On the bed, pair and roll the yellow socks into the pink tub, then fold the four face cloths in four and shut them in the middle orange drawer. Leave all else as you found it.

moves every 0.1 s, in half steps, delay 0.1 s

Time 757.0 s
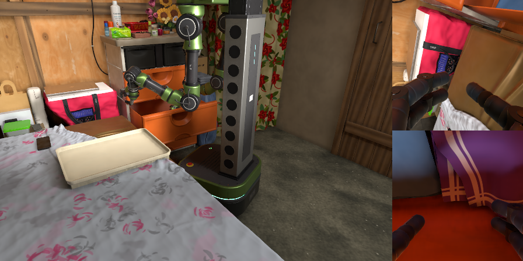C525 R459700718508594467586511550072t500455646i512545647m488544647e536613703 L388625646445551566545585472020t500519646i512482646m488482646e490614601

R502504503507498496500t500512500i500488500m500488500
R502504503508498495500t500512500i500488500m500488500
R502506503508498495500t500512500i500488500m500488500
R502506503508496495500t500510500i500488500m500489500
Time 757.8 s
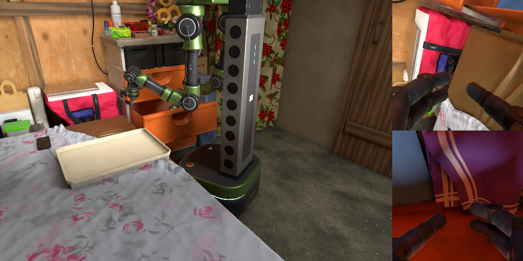C525 R460702719514596475585501553028t500477645i512523646m488522646e535613703 L388625646445551566545585472020t500519646i512482646m488482646e490614601

R502504503508496495500t500501500i500499500m500499500
R501504504508498495500t500496501i500501501m500502501
R502506503508498495500
R502506503508498495500
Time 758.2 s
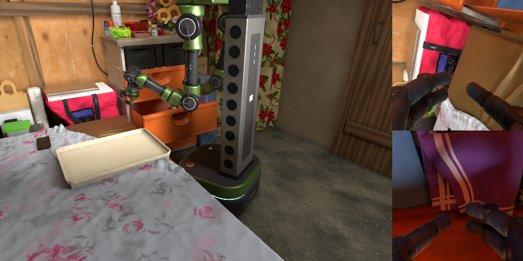C525 R460703720518596480584496554022t500480645i512520646m488519646e534613703 L388625646445551566545585472020t500519646i512482646m488482646e490614601

R502506503508496495500
R502506503508496495500
R503506505508498495500
R502504503508498495500
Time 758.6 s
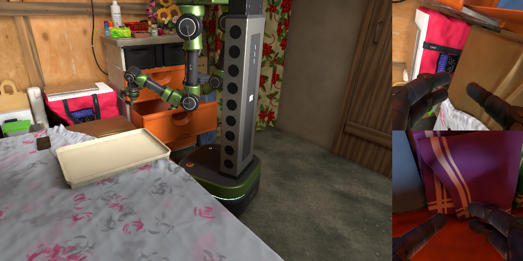C525 R461704721521597484583491555025t500478645i512521647m488521647e533613703 L388625646445551566545585472020t500519646i512482646m488482646e490614601

R502504503
R501502502505498497500
R501506502
R501508502
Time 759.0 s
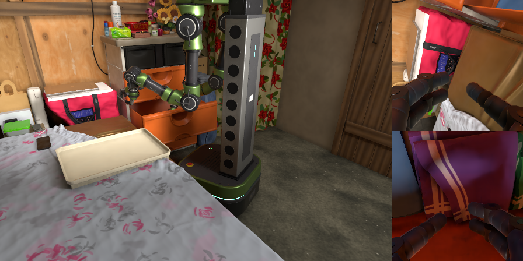C525 R461705721523596488582487556025t500478645i512521647m488521647e532613703 L388625646445551566545585472020t500519646i512482646m488482646e490614601

R503514501
R503520501
R503524501
R503526501
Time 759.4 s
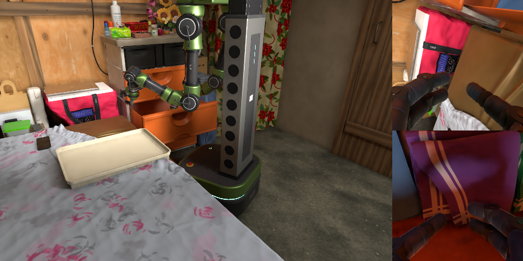C525 R461707722524596488582486556025t500478645i512521647m488521647e531612704 L388625646445551566545585472020t500519646i512482646m488482646e490614601

R501526502
R503524501
R503520501
R500516500
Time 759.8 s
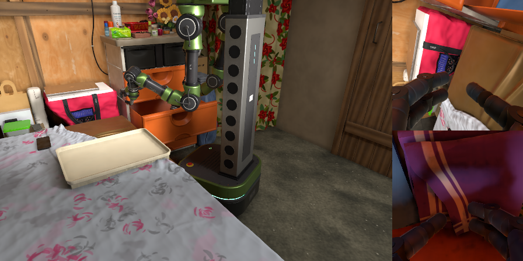C525 R461712722524596488582486556025t500478645i512521647m488521647e529612705 L388625646445551566545585472020t500519646i512482646m488482646e490614601

hold
R500504500
hold
hold
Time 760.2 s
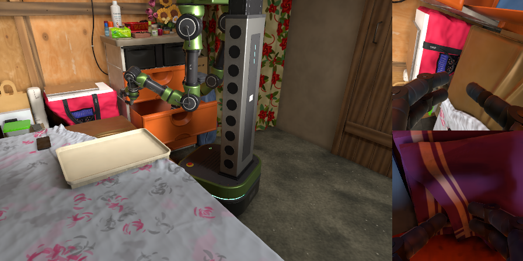C525 R461713722524596488582486556025t500478645i512521647m488521647e528612705 L388625646445551566545585472020t500519646i512482646m488482646e490614601

R502500499
R502502499
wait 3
R501500502t500503500i500495500m500496500
R504500502t500504500m500495500
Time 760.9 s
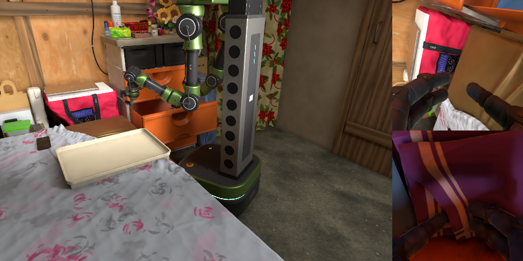C525 R461714722524596488582486556025t500478645i512520647m488520647e528611705 L388625646445551566545585472020t500519646i512482646m488482646e490614601

R505498504i500494500m500495500
R508498505t500504501i500494500m500495500
R508498505t500504501i500494500m500495500
R508498505t500505500i500494500m500495500
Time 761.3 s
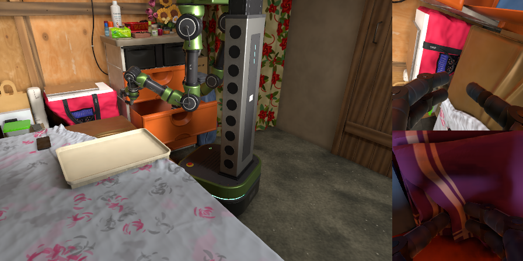C525 R462714723524596488582486556015t500482646i512514647m488514647e528612705 L388625646445551566545585472020t500519646i512482646m488482646e490614601

R508498505t500506500i500493500m500495500
R508498505t500507499i500493499m500495500
Rt500506500i500493499m500495500
Rt500506500i500493499m500494500
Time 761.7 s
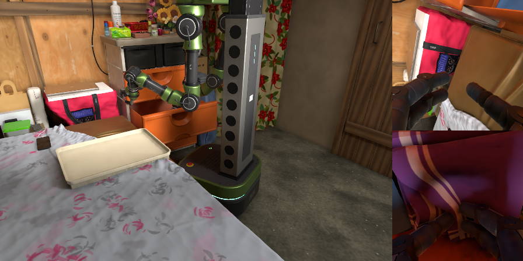C525 R463713723524596488582486556003t500488646i512509647m488509647e529612705 L388625646445551566545585472020t500519646i512482646m488482646e490614601

Rt500506500m500494500
Rt500507499i500493499m500494499
Rt500503499i500492499m500494500
Rt500514494i500488495m500491496
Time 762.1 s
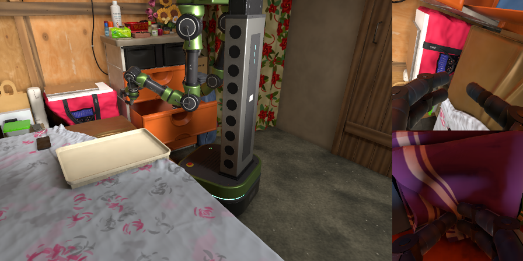C525 R463713723524596488582486556000t500491647i512507649m488504647e529612705 L388625646445551566545585472020t500519646i512482646m488482646e490614601

Rt500524486i500480489m500483491
Rt500532480i500474485m500478486
Rm500480488
Rt500526483
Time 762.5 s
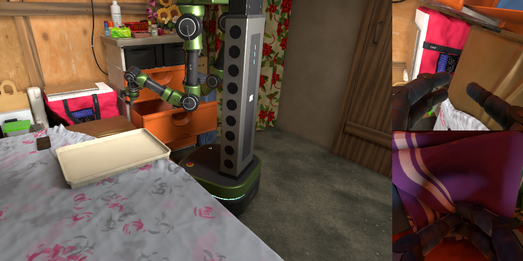C525 R463713723524596488582486556000t500498643i512503647m488500645e529612705 L388625646445551566545585472020t500519646i512482646m488482646e490614601

Rt500523485i500478487
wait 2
R502498499
R500494500
R498492497
R493492497
R491492494
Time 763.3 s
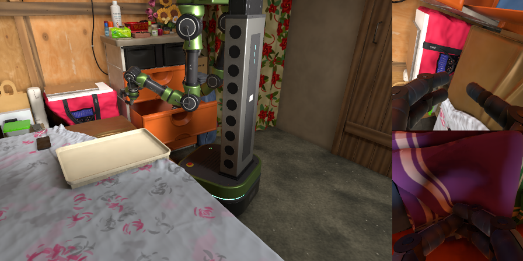C525 R463713723524596488582486556000t500498643i512502647m488500645e530612705 L388625646445551566545585472020t500519646i512482646m488482646e490614601

R488494493
R486496493
R487498494
R490498495
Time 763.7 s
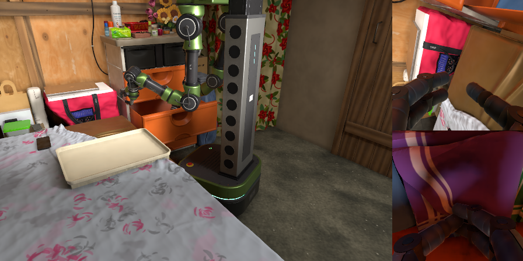C525 R461712722524596488582486556000t500498643i512502646m488500645e529612705 L388625646445551566545585472020t500519646i512482646m488482646e490614601

hold
hold
hold
hold
R496498498
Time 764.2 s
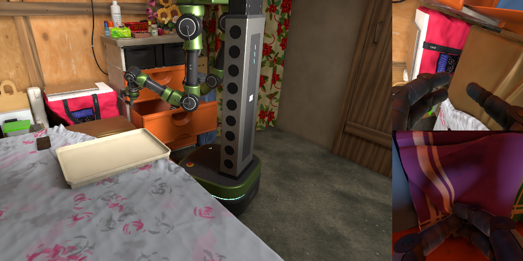C525 R460712722524596488582486556000t500498643i512502646m488500645e528612705 L388625646445551566545585472020t500519646i512482646m488482646e490614601

R492498495
R487498494
R483500492
R483500492
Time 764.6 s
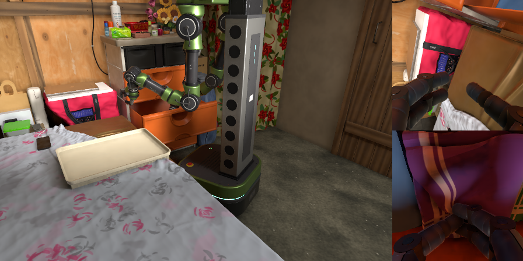C525 R458712721524596488582486556000t500498643i512502646m488500645e527611705 L388625646445551566545585472020t500519646i512482646m488482646e490614601

R483500492
R486500493501500502500
R490500495
hold
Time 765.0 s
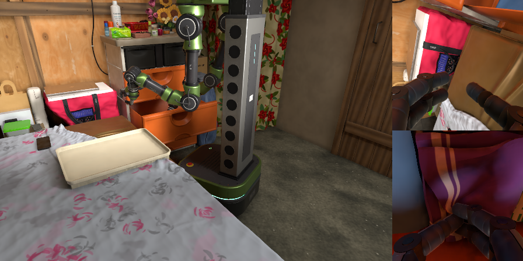C525 R456712720524597489582486556000t500498643i512502646m488500645e524611706 L388625646445551566545585472020t500519646i512482646m488482646e490614601

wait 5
R500498500i500479488
Rt500514491i500487492m500489493
R500496500t500495499i500505498m500507499
R503494501t500481502i500518500m500519501
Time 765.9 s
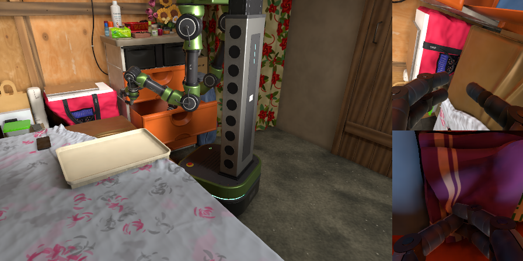C525 R455712720523597489582487556000t500498643i512503646m488502645e524611706 L388625646445551566545585472020t500519646i512482646m488482646e490614601

R503490501t500478502i500520500
R506488501t500481503i500518501m500518502
R503484501i500509501m500510501
R504480502
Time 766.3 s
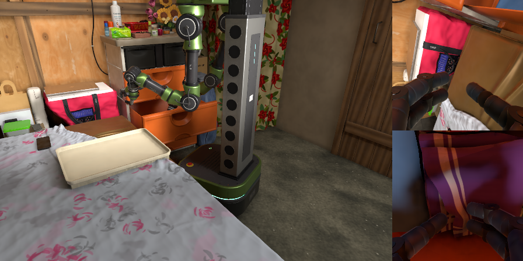C525 R456710720523597489582487556028t500477645i512522646m488521646e526611705 L388625646445551566545585472020t500519646i512482646m488482646e490614601

R502476503t500499500
R504470507501500504500
R504458509499502510500
R504448514500502514500
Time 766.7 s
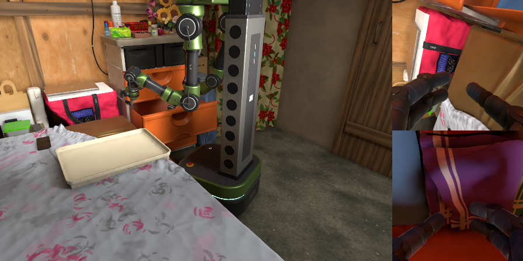C525 R456706721521597489582488555030t500476645i512523647m488523646e529612704 L388625646445551566545585472020t500519646i512482646m488482646e490614601

R506438517500502519500
R506432520500502519500
R508430523501502521500
R506428524504502521500
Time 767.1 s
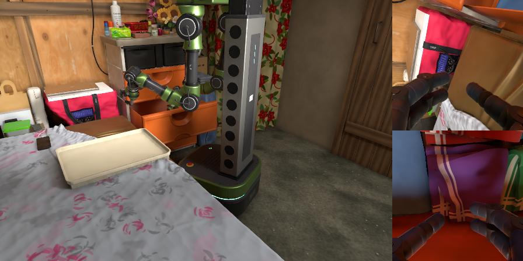C525 R457695724511599489584497554030t500476645i512523647m488523646e538614701 L388625646445551566545585472020t500519646i512482646m488482646e490614601

R507428526507502522500
R506428527511500521500
R507430529513500523500
R507432529513500523500
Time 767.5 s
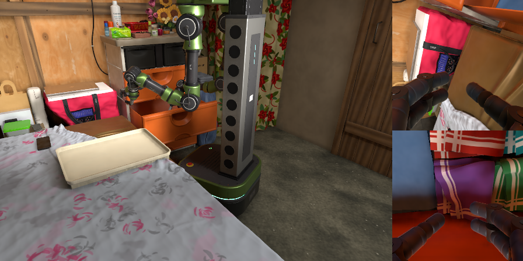C525 R457684728498600494584505554030t500476645i512523647m488523646e545614697 L388625646445551566545585472020t500519646i512482646m488482646e490614601

R506436532511500521500
R505440530510500520500
R505450526508500516500
R503460519509500513500
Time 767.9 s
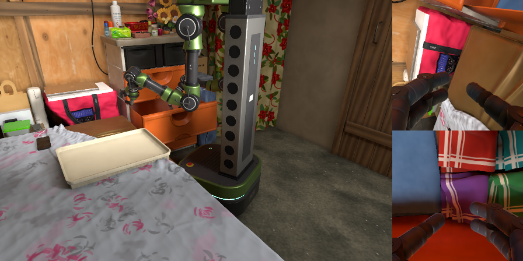C525 R458674733487599499583512554030t500476645i512523647m488523646e550614694 L388625646445551566545585472020t500519646i512482646m488482646e490614601

R503476512505500508500
hold
hold
hold
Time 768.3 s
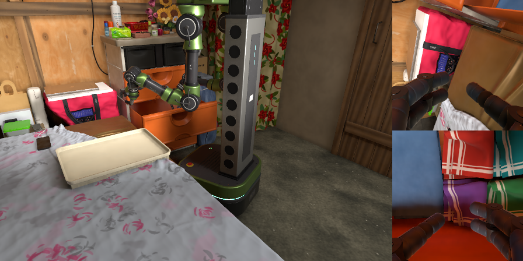C525 R458671735483599502583513555030t500476645i512523647m488523646e551614693 L388625646445551566545585472020t500519646i512482646m488482646e490614602

R500498500
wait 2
R502488499506496501500t500504500i500495500m500496500
R501478497510492501500t500505500m500495500
R501464494518486502500i500495500
R501452490523480502500t500505500i500494500m500495500
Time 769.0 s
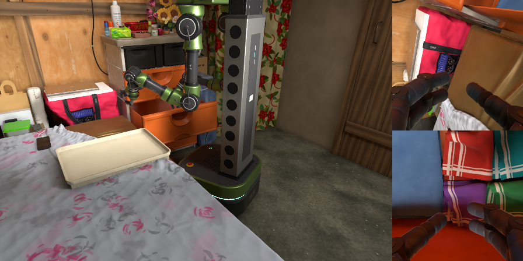C525 R458668735482598506581511558022t500480645i512519647m488519646e552614692 L388625646445551566545585472020t500519646i512482646m488482646e490614601

R502444489528476503500t500505500i500495500m500495500
R503442483532472501500t500505500i500495500m500495500
R504444481533470500500t500505500i500494500m500495500
R506446477532468498500t500505500i500494500m500495500
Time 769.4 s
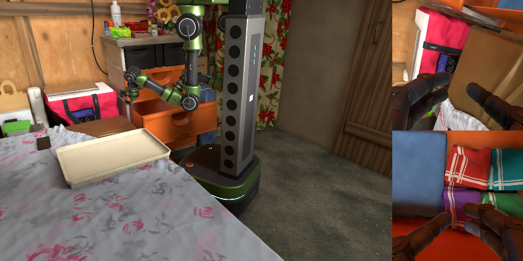C525 R458659733479596519571501570011t500485645i512513647m488514647e556614691 L388625646445551566545585472020t500519646i512482646m488482646e490614601

R507450474531468496500t500505500i500494500m500495500
R512454471530468495500t500505500i500494500m500495500
R513458465530468495500t500505500i500494500m500495500
R518462457527466494500t500505500m500495500
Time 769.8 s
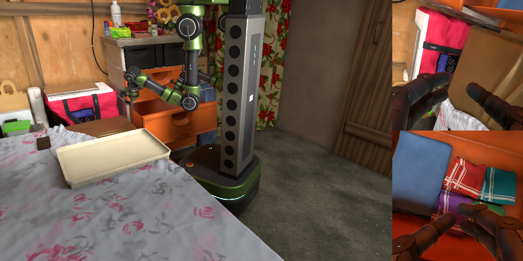C525 R459652729477592532557487581000t500491645i512507647m488508647e559614690 L388625646445551566545585472020t500519646i512482646m488482646e490614602

R520466451527464494500t500503499i500497499m500497499
R523468447524464494500t500511494i500490495m500491496
R525474443523464492500t500520488i500483491m500484492
R525478443523464492500t500525484i500479488m500480489
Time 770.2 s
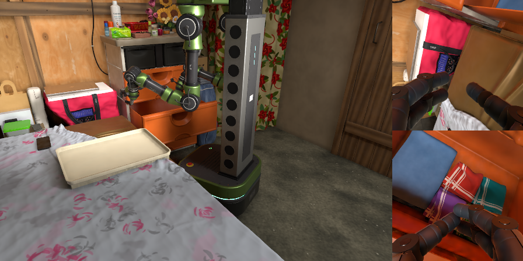C525 R463647721473587540539472588000t500497643i512502646m488503645e565613690 L388625646445551566545585472020t500519646i512482646m488482646e490614601

R526486445524462489500t500518490i500485492m500486493
R526490448524462489500t500510495i500491495m500492496
R525496450523462487500t500502499i500497499m500497499
R525500450522464486500t500496502i500502501m500502501
